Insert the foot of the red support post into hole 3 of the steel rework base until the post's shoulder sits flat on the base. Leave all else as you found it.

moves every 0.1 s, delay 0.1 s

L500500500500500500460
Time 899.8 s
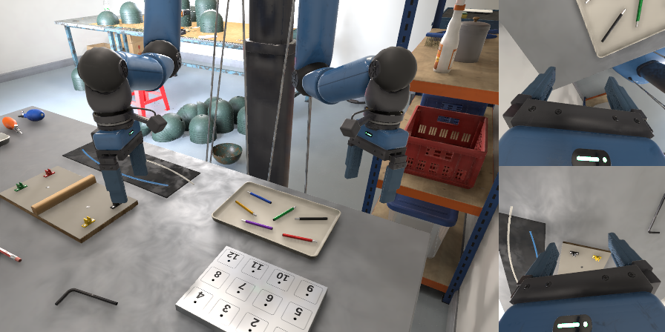C531 R440602396504600495489495401094e444558477 L559602394496600491461507592094e541568473

L494500498500499499460
L485499494499497496460
L476499489499495493460
L468500485499494492471
L462501482499493490500
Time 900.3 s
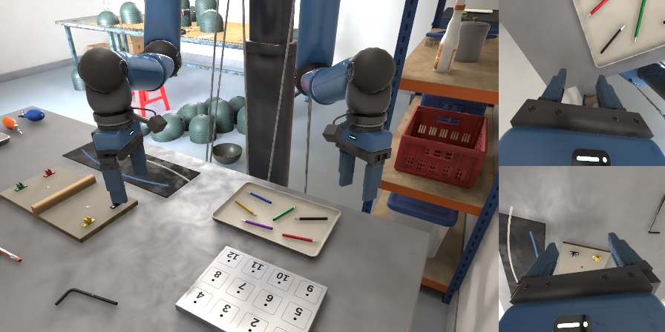C531 R440602396504600495489495401094e444558477 L551602391505599490456511589050e541568473

L459502481498492489500
L460505481498492490500
L462508482498493490500
L467512485499494491500
L474516489499495493500
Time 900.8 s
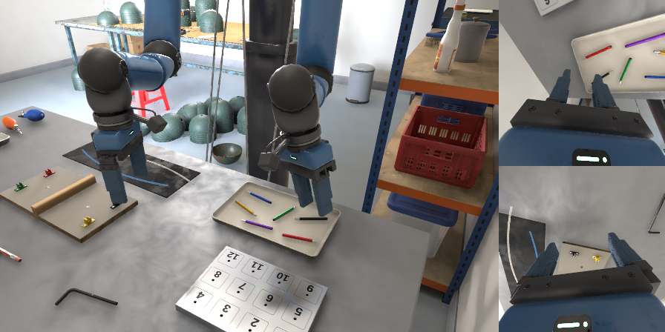C531 R440602396504600495489495401094e444558477 L529605381527596489448524582042e540568462

L485513493503507494500
L495505497509527495500
L500500500514541496500
L500499501516547496500
L500500501514542496500
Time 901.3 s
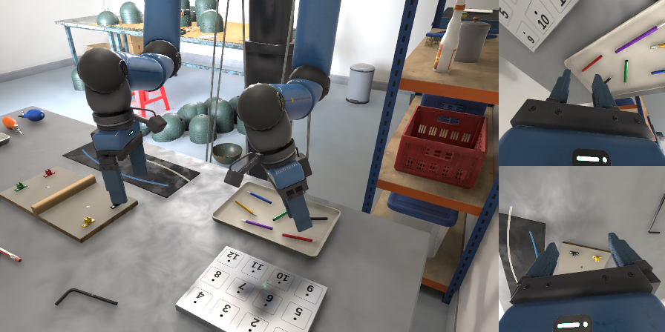C531 R440602396504600495489495401094e444558477 L524609378533594490490514598042e536567456

L500500500511530497500
L500500500507517498500
L500500500502507499500
hold
hold
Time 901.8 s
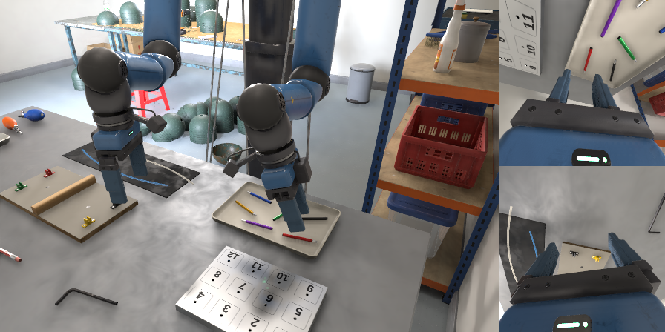C531 R440602396504600495489495401094e444558477 L524610378533594490530500595042e536568456

hold
L500501500500500500482
L502508502
L504515504
L505517504
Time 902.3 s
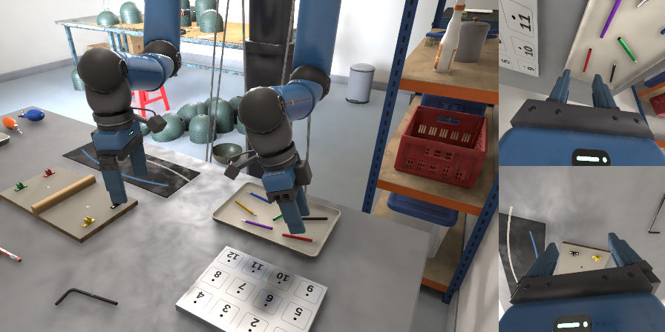C531 R440602396504600495489495401094e444558477 L524612379533594490530500595038e537568457

L505517503
L504515501500501501500
L502513500
L501509500
L500505500
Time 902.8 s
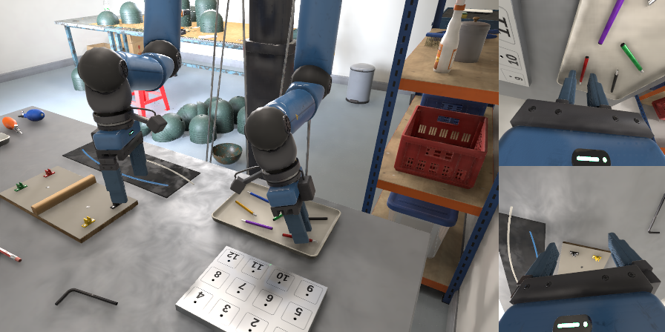C531 R440602396504600495489495401094e444558477 L526621379532594490530500595024e538568459

L500503500
L500503500
hold
hold
hold
L500501500
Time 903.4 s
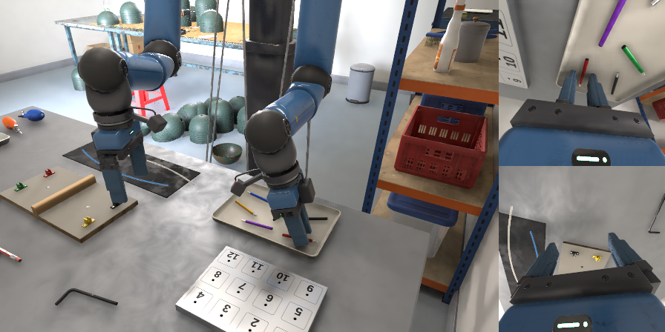C531 R440602396504600495489495401094e444558477 L526622379532594490530500595024e538568459

L500499500500500500476
hold
hold
hold
hold
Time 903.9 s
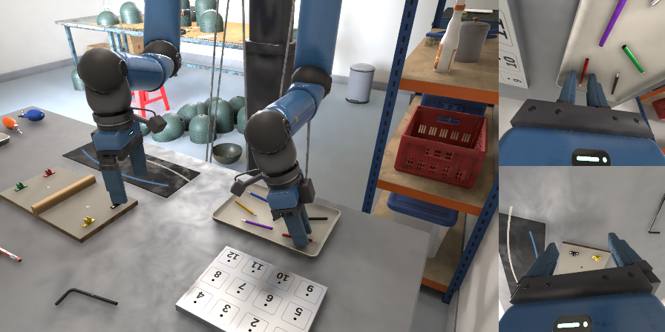C531 R440602396504600495489495401094e444558477 L526621379532594490530500595016e538568459

hold
hold
hold
L499493500500499503500
L498487499499498506500
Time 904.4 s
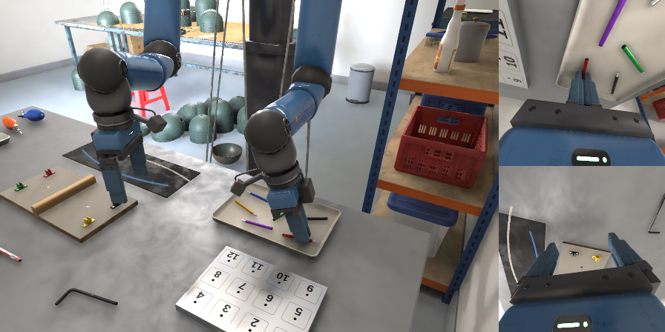C531 R440602396504600495489495401094e444558477 L526621379532594490530500595005e538568459

L499485499499496510500
L499485498499494513500
L497484497499494515500
L495484496499494517500
L493485494498493517500
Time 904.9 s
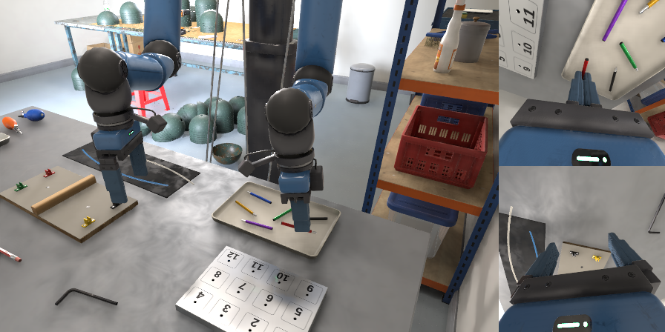C531 R440602396504600495489495401094e444558477 L525613378513599490522507597005e539568460

L492487492498493517500
L490488491498493517500
L489490490498493517500
L488492489499494517500
L487493488499494517500
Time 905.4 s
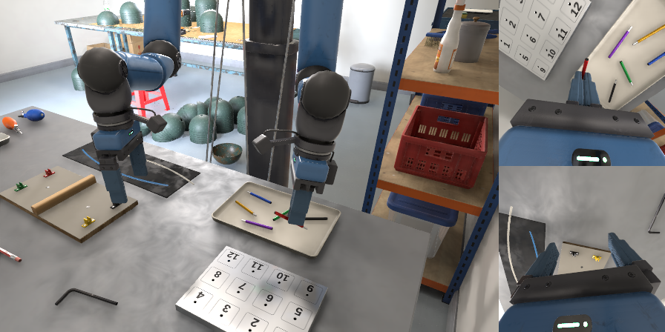C531 R440602396504600495489495401094e444558477 L520606374482597486504515599005e541568459

L486495487498493517500
L485497487498493517500
L485497487498493517500
L485498487498493517500
L485499487498493517500
